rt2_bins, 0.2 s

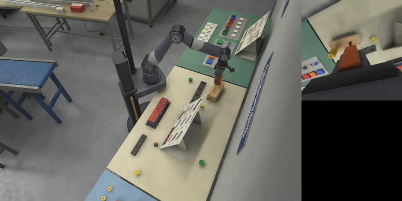R 466 -350 242, 0 0 -100, -84 -54 0, 42. Base. Camera -299 -1101 1356, 17 57 -81, 92 -39 -9

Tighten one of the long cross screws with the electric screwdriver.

0 103 133 142 128 128 130 181 128 128 128
